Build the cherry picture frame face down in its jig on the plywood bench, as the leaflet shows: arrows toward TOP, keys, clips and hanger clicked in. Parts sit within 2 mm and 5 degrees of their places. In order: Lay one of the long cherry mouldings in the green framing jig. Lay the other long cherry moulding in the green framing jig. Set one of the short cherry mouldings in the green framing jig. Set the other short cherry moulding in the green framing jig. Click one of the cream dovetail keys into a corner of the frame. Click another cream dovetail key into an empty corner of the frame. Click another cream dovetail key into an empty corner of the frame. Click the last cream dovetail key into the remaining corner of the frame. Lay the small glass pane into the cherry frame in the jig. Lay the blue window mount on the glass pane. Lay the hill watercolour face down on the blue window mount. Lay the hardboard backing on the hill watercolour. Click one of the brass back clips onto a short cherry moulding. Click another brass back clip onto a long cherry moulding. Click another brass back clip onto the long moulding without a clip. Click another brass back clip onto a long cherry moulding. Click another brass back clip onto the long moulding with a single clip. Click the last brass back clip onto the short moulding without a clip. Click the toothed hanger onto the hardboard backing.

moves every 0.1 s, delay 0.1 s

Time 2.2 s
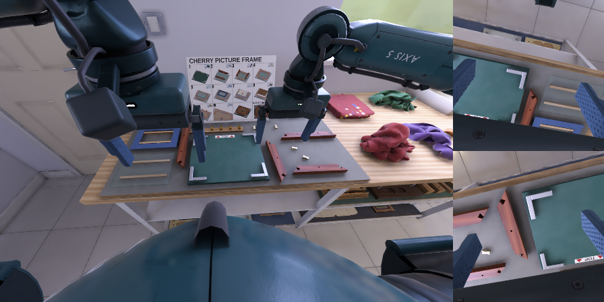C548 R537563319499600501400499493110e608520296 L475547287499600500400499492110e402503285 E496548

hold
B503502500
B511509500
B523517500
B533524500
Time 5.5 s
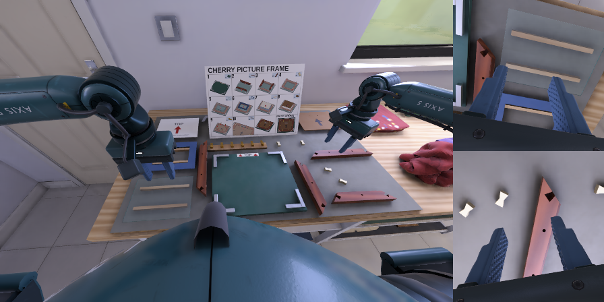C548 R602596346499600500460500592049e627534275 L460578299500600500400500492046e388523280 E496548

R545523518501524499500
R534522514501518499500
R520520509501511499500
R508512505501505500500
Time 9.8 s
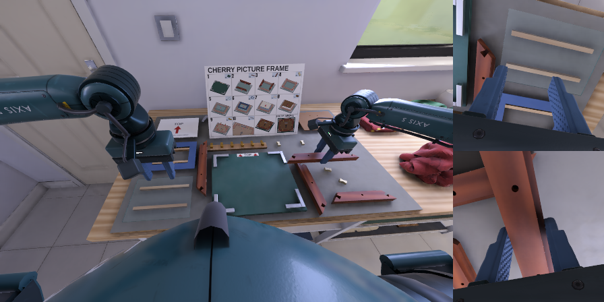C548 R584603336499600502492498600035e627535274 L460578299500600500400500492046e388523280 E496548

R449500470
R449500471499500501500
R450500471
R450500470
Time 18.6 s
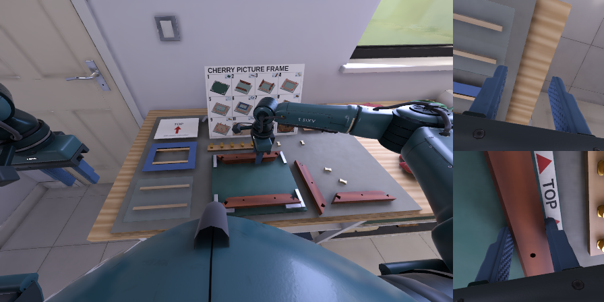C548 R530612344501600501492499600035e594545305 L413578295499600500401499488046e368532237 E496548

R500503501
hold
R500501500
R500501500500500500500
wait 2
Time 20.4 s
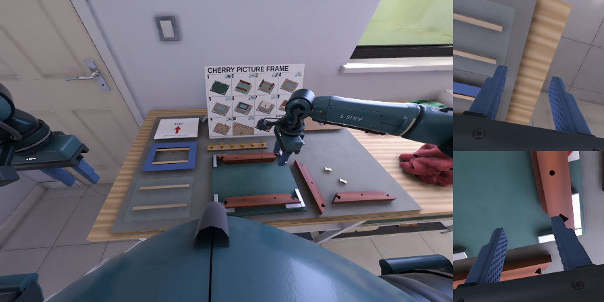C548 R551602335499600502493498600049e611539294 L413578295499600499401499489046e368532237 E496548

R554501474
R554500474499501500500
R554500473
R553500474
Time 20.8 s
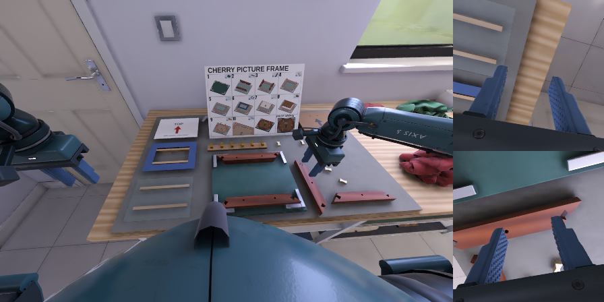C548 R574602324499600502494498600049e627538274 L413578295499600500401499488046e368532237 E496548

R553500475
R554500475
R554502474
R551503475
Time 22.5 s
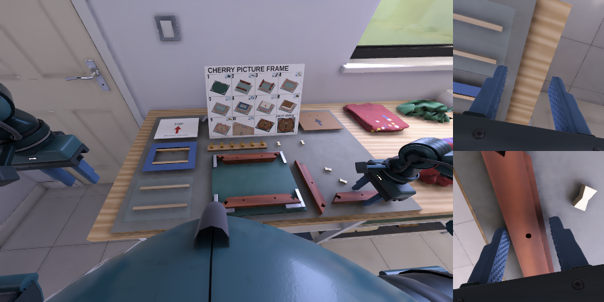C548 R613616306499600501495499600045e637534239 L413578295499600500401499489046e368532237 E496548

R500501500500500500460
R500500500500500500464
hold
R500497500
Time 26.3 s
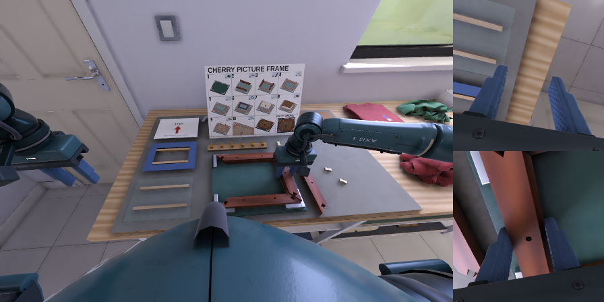C548 R553612324499600500400499492035e618542287 L413578295499600499401499488046e368532237 E496548

hold
R501501500
hold
hold
R500501500500500500510
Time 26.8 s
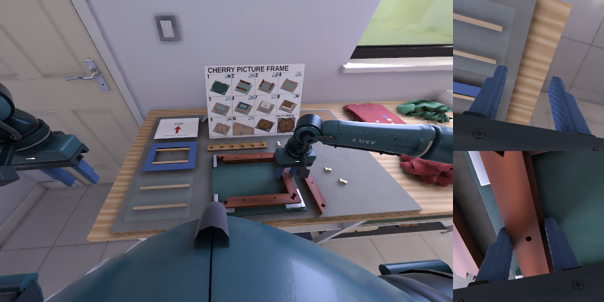C548 R553613324499600500400499492035e618542287 L413578295499600500401499488046e368532237 E496548

hold
hold
hold
R500493500500500500504
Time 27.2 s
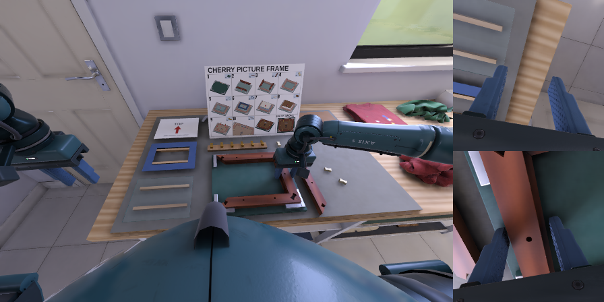C548 R553613324499600501400499493045e618542287 L413578295499600500401499488046e368532237 E496548

R501481499
R512478496
R530484491
R542493487500499500500
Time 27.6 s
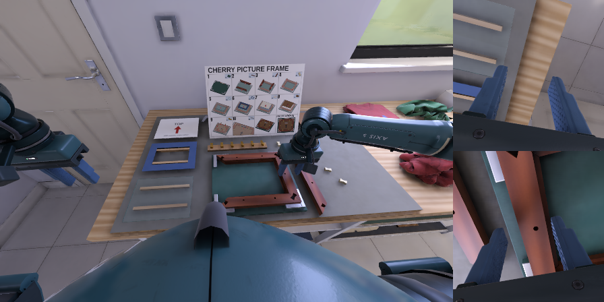C548 R559606322499600501400499492049e623539281 L414578295499600499401499489046e368532237 E496548

R546498485
R538504487
R524510491
R512512496
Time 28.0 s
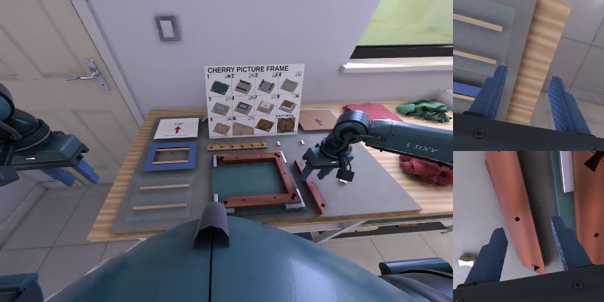C548 R574606318499600501400499491049e630538269 L413578295499600500401499489046e368532237 E496548

hold
hold
R500500500
R500500500500499500500
hold
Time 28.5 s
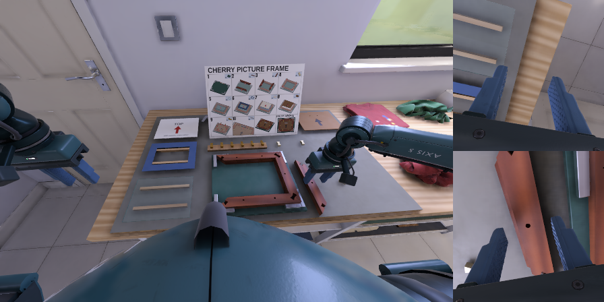C548 R576609317499600501400499491049e631538266 L413578295499600500401499488046e368532237 E496548

hold
R500503500500500500496
R500508501
R500515500
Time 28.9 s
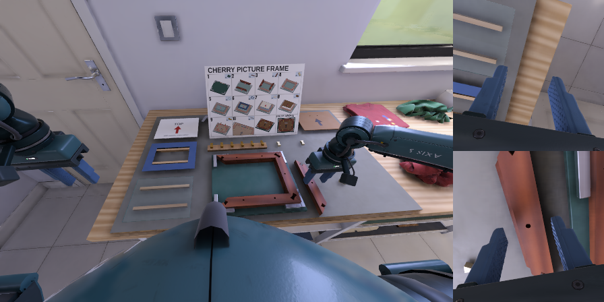C548 R576609317499600501400499491048e631539266 L413578295499600500401499488046e368532237 E496548

R500519500
R500514500
R500506500
hold
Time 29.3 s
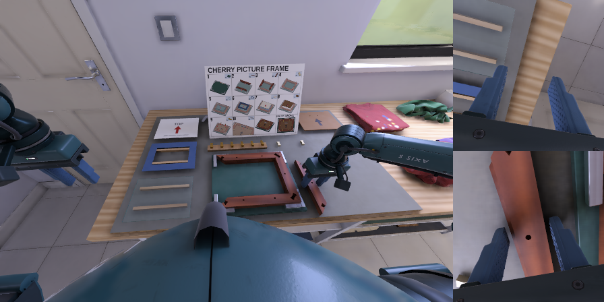C548 R576616317499600501400499491045e630540268 L413578295499600499401499488046e368532237 E496548

hold
R500499500500500500460
R501499500500500500460
R500500500500500500460
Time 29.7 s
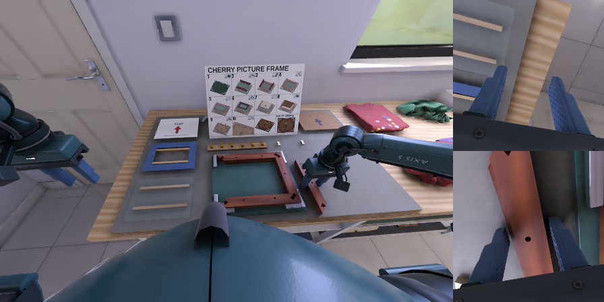C548 R576616317499600501400499491040e630540268 L413578295499600500401499488046e368532237 E496548

R500500500500500500464
R500498500
R500486500
R497472501
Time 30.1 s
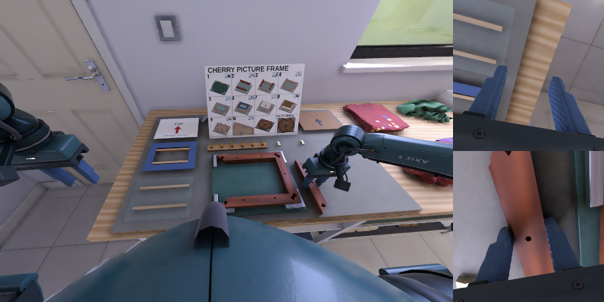C548 R576615317499600501400499491035e630540267 L413578295499600499401499488046e368532237 E496548

R486467501e498489507
R473471501
R459482502
R451494502499501500500
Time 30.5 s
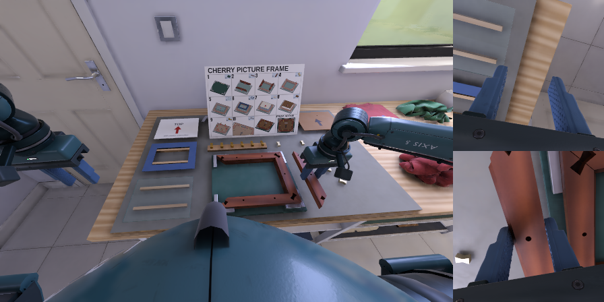C548 R566602317499600501400499491035e627537274 L413578295499600500401499488046e368532237 E496548

R446499502
R446500502
R447500502
R446500502e461502538
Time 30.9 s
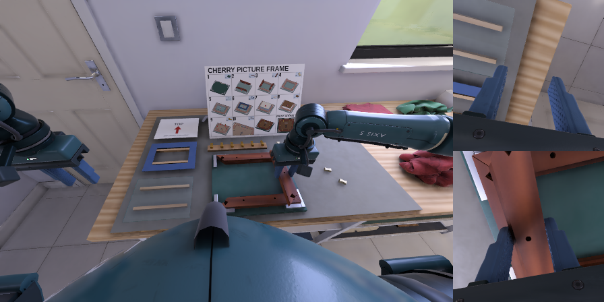C548 R545602318499600500400499492035e617539288 L413578295499600499401499488046e368532237 E496548

R446500503
R446500503501500500500
R447500502
R447500502
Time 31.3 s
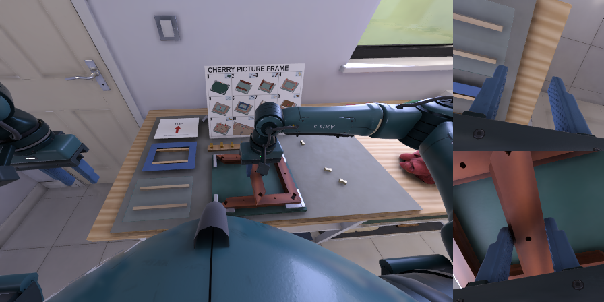C548 R522602319499600500400499492035e599540304 L413578295499600499401499488046e368532237 E496548

R447500502500501501500
R449501502
R463507502
R477513501
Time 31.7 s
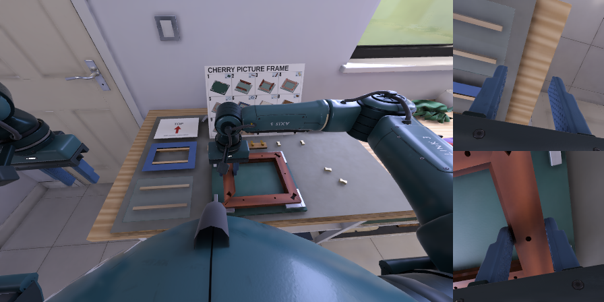C548 R500602319499600500400499493035e578542312 L414578295499600500401499488046e368532237 E496548

R491510501
R497504500
hold
hold
R501502500
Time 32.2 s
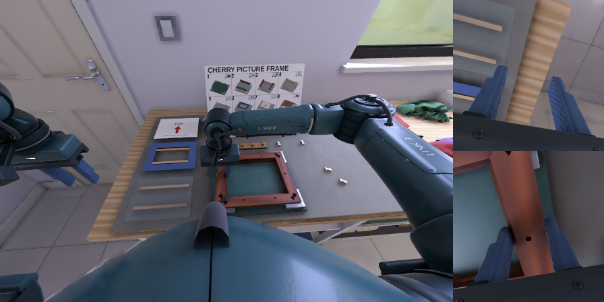C548 R496606319498600500400499493035e571544313 L413578295499600500401499489046e368532237 E496548

R501505500
R501507500
R501507501
R502505500
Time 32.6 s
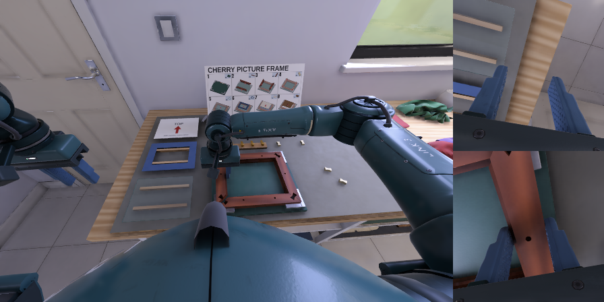C548 R496608319499600500400499493035e572545313 L413578295499600500401499488046e368532237 E496548

R503503500
R503502500
R502501500
R501502500
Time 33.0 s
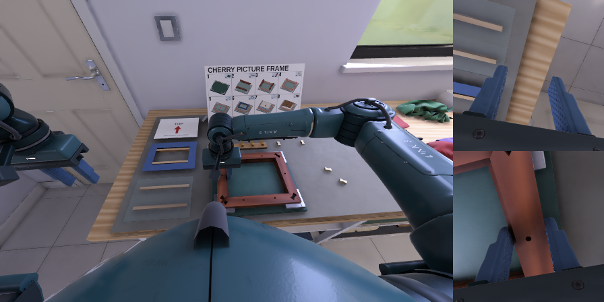C548 R497609319498600500400498493035e573546313 L413578295499600500401499488046e368532237 E496548

R501504500500500499500
R500505500
R500506500
R500505500
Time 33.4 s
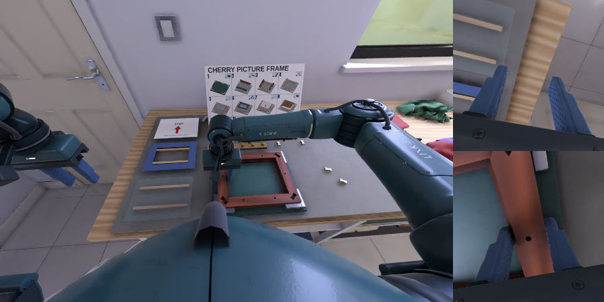C548 R497611319499600500400499492035e572547313 L413578295499600500401499488046e368532237 E496548

R500504500
hold
R499502500
hold
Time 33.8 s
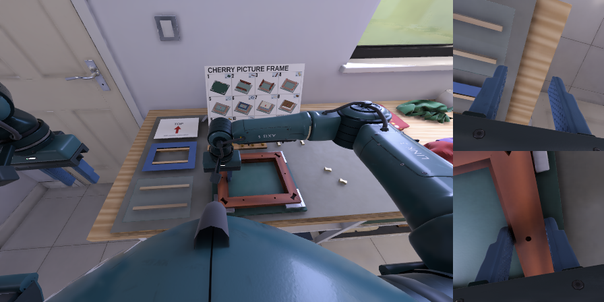C548 R497613319499600500400499492035e572548313 L413578295499600500401499488046e368532237 E496548

hold
R499501500500500500510
hold
hold
hold
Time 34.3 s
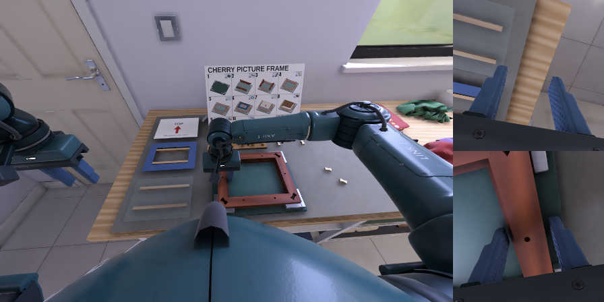C548 R497613319499600500400499492045e572548313 L413578295499600499401499488046e368532237 E496548

R502491500
R504475500
R517469501500503500489
R538478500500507500500
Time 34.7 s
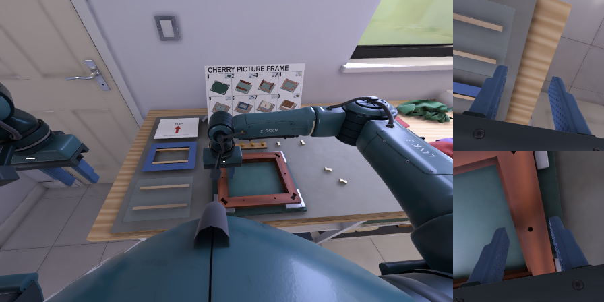C548 R498606319499600500400499493045e573545313 L413578295499600499401499488046e368532237 E496548

R556488500500509500500
R563495500500510500500
R564499500500511500500e556493471
R564501500499511500500
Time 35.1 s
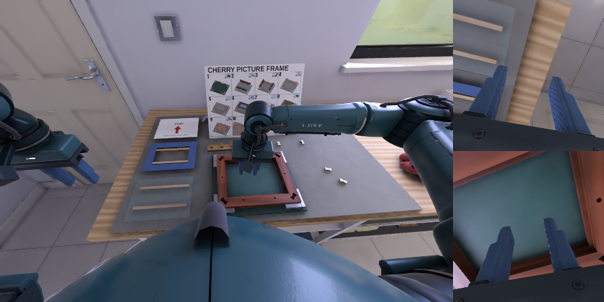C548 R522602320499600501400499507034e593541306 L413578295499600500401499489046e368532237 E496548

R564501499499511500500
R565500499499511500500
R565500500500511499500
R564500500500510499500
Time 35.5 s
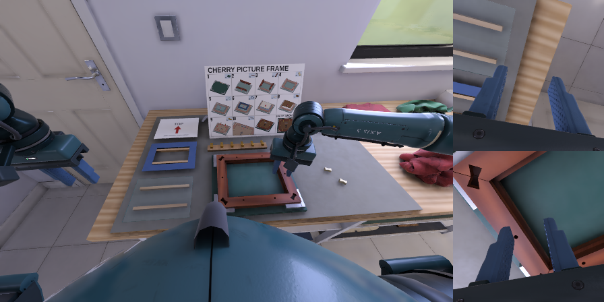C548 R550602320498600501403498523034e616539289 L413578295499600500401499489046e368532237 E496548

R564500500500510499500
R565500500500511500500
R565500500500511500500
R564500501500511499500
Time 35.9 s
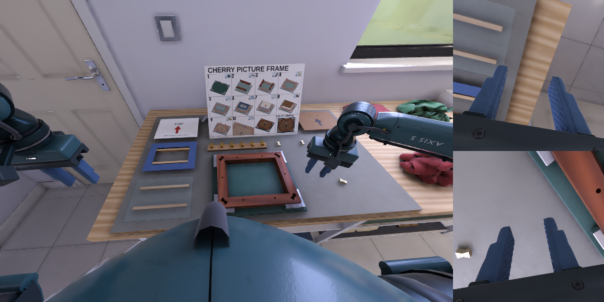C548 R578602320499600501408498538034e630537269 L413578295499600500401499488046e368532237 E496548

R562504501500510499500
R557510500500509499500
R543517500500507499500
R522524500500504500500
